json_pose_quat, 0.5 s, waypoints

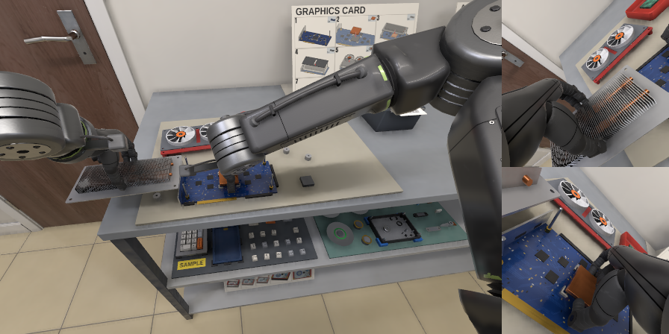R 472 -8 13, 0 0 -100, 100 2 0, 24, tips 14 14 91, 14 64 91, 5 38 53, -9 36 47, -18 35 43. L 450 183 90, 0 -1 -100, -100 -1 0, 53, tips 13 -6 105, 20 -72 105, 5 -72 106, -9 -36 47, -18 -35 43. Base. Camera 134 -10 386, 70 -10 -71, -14 -99 0
{"right": {"position": [0.472, -0.008, 0.013], "rotation": [0.001, -0.701, -0.713, 0.001], "gripper": 0.024, "thumb": [0.014, 0.014, 0.091], "index": [0.014, 0.064, 0.091], "middle": [0.005, 0.038, 0.053], "ring": [-0.009, 0.036, 0.047], "little": [-0.018, 0.035, 0.043]}, "left": {"position": [0.450, 0.183, 0.090], "rotation": [0.003, 0.711, -0.703, 0.002], "gripper": 0.053, "thumb": [0.013, -0.006, 0.105], "index": [0.020, -0.072, 0.105], "middle": [0.005, -0.072, 0.106], "ring": [-0.009, -0.036, 0.047], "little": [-0.018, -0.035, 0.043]}, "base": [0.000, 0.000, 0.000]}

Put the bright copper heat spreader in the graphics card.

{"right": {"position": [0.472, -0.008, 0.009], "thumb": [0.014, 0.013, 0.091], "index": [0.014, 0.065, 0.091]}, "left": {"position": [0.449, 0.183, 0.091], "gripper": 0.038, "thumb": [0.014, -0.022, 0.104], "index": [0.019, -0.063, 0.105], "middle": [0.005, -0.063, 0.104], "ring": [-0.009, -0.035, 0.047]}}
